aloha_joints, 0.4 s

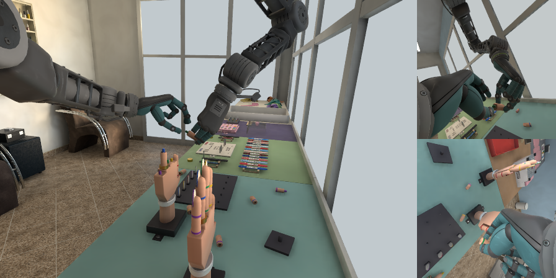R joints -9 65 -97 130 -47 -44 -24, 32 -153 226, 70 2 -71, -47 76 -44, 4, tips 15 33 124, 16 60 125, 7 45 63, -10 42 56. L joints -31 13 -38 106 75 -61 -89, 68 -115 265, -29 -61 -74, 1 77 -64, 22, tips 15 -28 125, 24 -66 125, 6 -66 125, -10 -40 66. Torso joints 676. Camera -503 283 425, 72 -63 -28, -66 -75 2
[-0.544, 0.221, -0.655, 1.854, 1.311, -1.070, -1.546, 0.23, 0.015, -0.028, 0.125, 0.024, -0.066, 0.125, 0.006, -0.066, 0.125, -0.010, -0.040, 0.066, -0.152, 1.142, -1.686, 2.272, -0.813, -0.762, -0.427, 0.04, 0.015, 0.033, 0.124, 0.016, 0.060, 0.125, 0.007, 0.045, 0.063, -0.010, 0.042, 0.056, 0.676]

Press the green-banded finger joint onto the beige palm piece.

[-0.544, 0.221, -0.654, 1.854, 1.311, -1.070, -1.547, 0.24, 0.015, -0.028, 0.125, 0.024, -0.066, 0.126, 0.006, -0.066, 0.126, -0.010, -0.040, 0.066, -0.154, 1.138, -1.686, 2.271, -0.824, -0.766, -0.423, 0.00, 0.016, 0.044, 0.120, 0.018, 0.049, 0.122, 0.007, 0.045, 0.063, -0.010, 0.042, 0.056, 0.676]
